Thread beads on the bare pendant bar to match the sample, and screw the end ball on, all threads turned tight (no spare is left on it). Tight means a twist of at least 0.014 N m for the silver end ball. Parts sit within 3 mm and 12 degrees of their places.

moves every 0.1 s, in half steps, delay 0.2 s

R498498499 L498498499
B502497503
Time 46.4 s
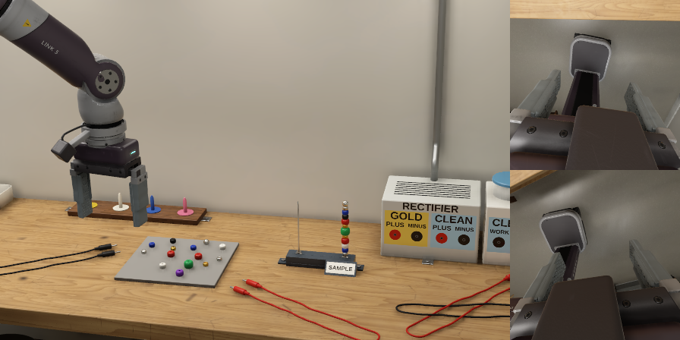C520 R442633564499600500591500459094e394535537 L363628610500600500591500458094e311535579

B507490509
B514481519
B521471528
L509502504 B528463536
B533456543
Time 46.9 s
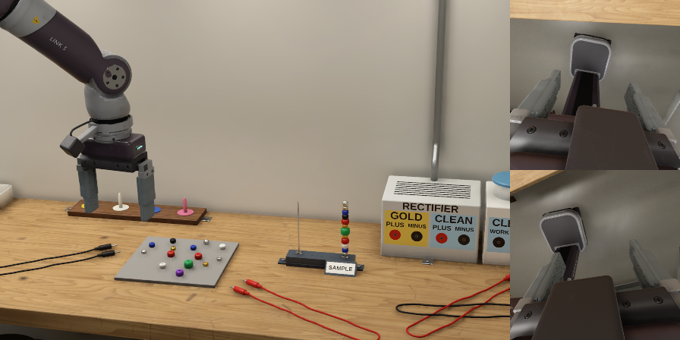C520 R445633570500600500593500462094e398535540 L365628613501600501592499462094e315535580

B537451548
B540448551
B541448552
B540449552
B538451549
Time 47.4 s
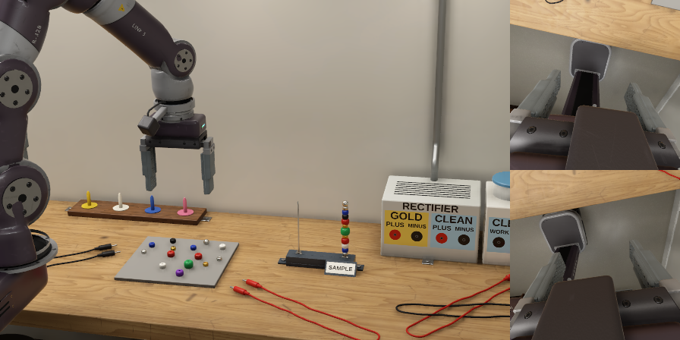C520 R469633598499600500598501478094e425535559 L382628627500600501597500478094e336535585

B534455545
B530461539
B524468531
B517477523
B509486514
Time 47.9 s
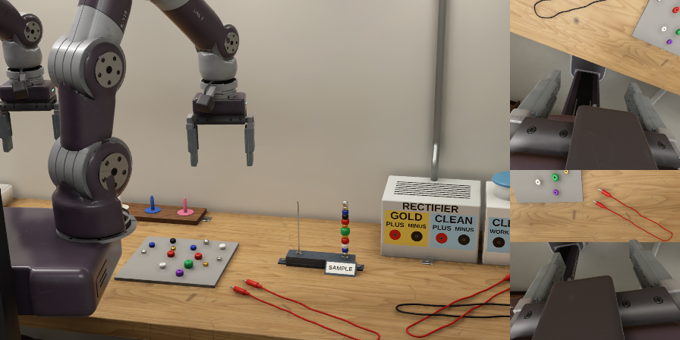C520 R485634629499600499600501495094e448535584 L395628644500600500600500494094e356535594

hold
hold
hold
hold
hold
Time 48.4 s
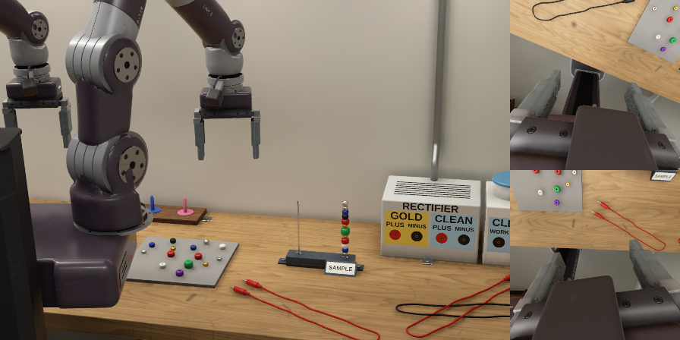C520 R487633635500600500600500498094e454535591 L396628646500600501600500498094e361535597

hold
hold
hold
R493510504500502500460
R492526515500506500460
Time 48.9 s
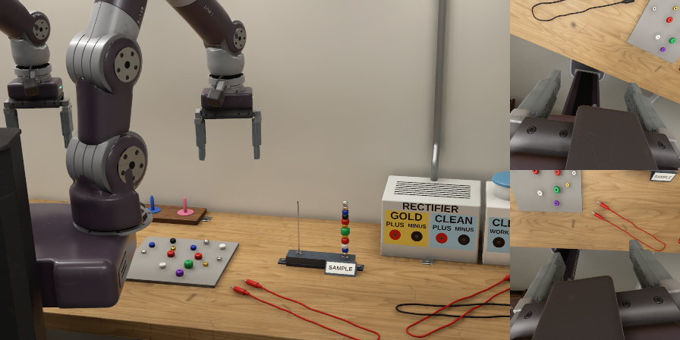C520 R487634636499600499600501498094e454535591 L396628647500600500600500498094e362536598

R489550528500512500460
R486570539502516499464
R481582546502518499500
R480586549502518499500
R480586549502518499500
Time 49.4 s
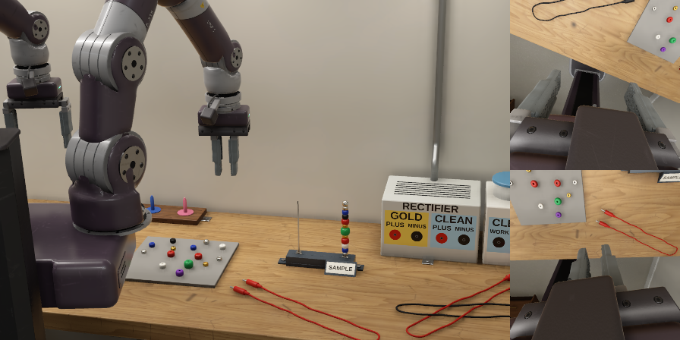C520 R485646642499600499599500489020e458539600 L396628647500600501600500498094e362535597

R480588549502518499500
R480586549502520499500
R479586547502520499500
R482582542504518499500
R484580533504518499500
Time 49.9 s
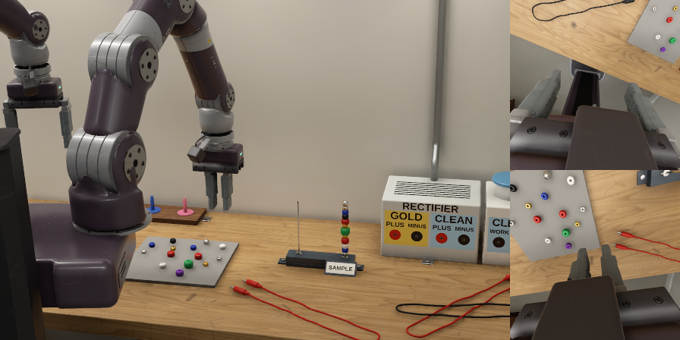C520 R480669656500600499596500472020e463553619 L396628647500600501600500498094e362535597

R488582526
R492584517502504499500
R494566508
R497542503
R498520499
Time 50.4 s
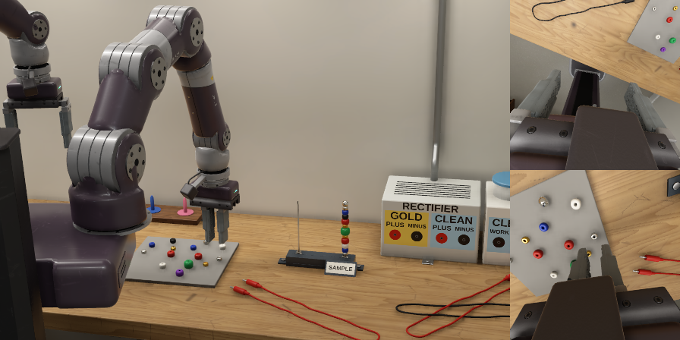C520 R477691663500600499593500462020e465570634 L396628647500600501600500498094e362535597

hold
hold
hold
hold
hold
hold
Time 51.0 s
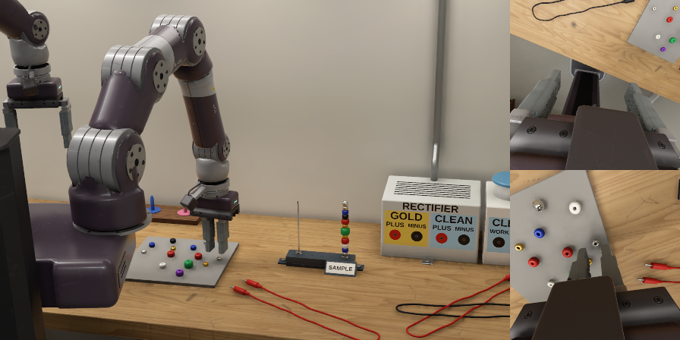C520 R477695663500600500593500462020e466575636 L396628647500600500600500498094e362535597

R497496497
hold
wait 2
R500506500
R502514499
R501520498
